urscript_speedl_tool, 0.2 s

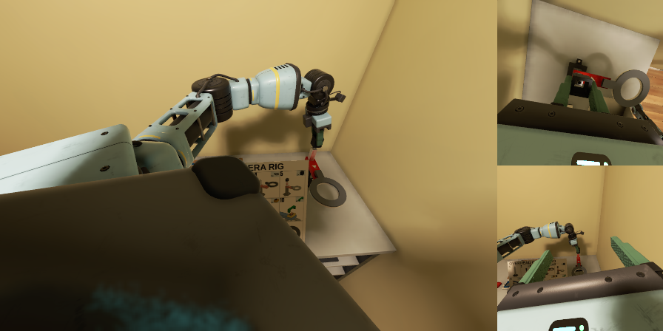R 297 28 33, -2 7 100, 98 -20 3, 110. L 262 361 528, 28 96 2, 9 0 -100, 31. Base. Head 57 43. Camera 1400, 0 69 73, 100 0 0

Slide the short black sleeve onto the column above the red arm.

speedl(in_tool([0.000, 0.000, 0.000, 0.00, 0.00, 0.00]), a=5) # right
rq_move(0) # right
speedl(in_tool([-0.010, -0.001, 0.035, -0.02, 0.03, 0.00]), a=5) # left
rq_move(255) # left
set_base([0.000, 0.000, 0.00])
set_head([0.00, 0.00])
